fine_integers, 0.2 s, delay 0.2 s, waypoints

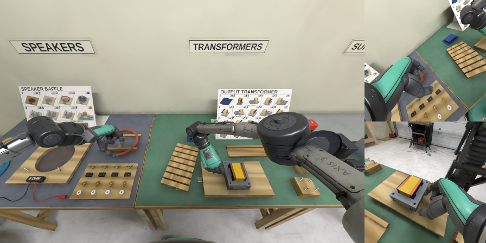R 408 -182 71, 6 -52 -85, -99 -12 1, 26, tips 15 19 124, 15 75 125, 7 44 74, -10 41 66, -21 39 60. L 397 244 229, -4 -17 -98, -97 26 -1, 26, tips 15 -18 125, 15 -75 126, 6 -43 74, -10 -40 66, -22 -39 60. Base. Head 0 42. Camera 88 0 649, 74 0 -68, 0 -100 0
40764,-18243,7122,20348,-17985,5702,2574,1494,1856,12439,1491,7497,12509,663,4361,7424,-1012,4051,6591,-2149,3947,5968,39678,24402,22899,18267,-23807,1725,2595,1549,-1828,12453,1515,-7525,12575,602,-4321,7396,-970,-4003,6572,-2155,-3882,5961,0,0,0,-26,7330

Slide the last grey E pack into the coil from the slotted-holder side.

40779,-18816,7078,20298,-17916,5776,2603,1498,1869,12441,1439,7478,12515,663,4362,7435,-1019,4053,6545,-2120,3950,5974,39675,24405,22870,18251,-23778,1761,2671,1540,-1846,12452,1535,-7552,12572,576,-4305,7391,-975,-4093,6536,-2136,-3876,5962,-47,15,2,-165,7290
